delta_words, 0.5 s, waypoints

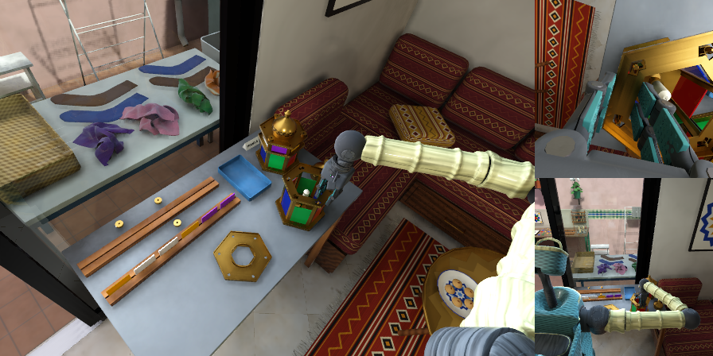R 306 770 580, 0 100 -1, -73 1 68, 32. Base. Camera 948, 10 77 63, 99 -13 0

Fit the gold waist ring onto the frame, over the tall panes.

R down 9 tipaway 0 close 8 B500500500
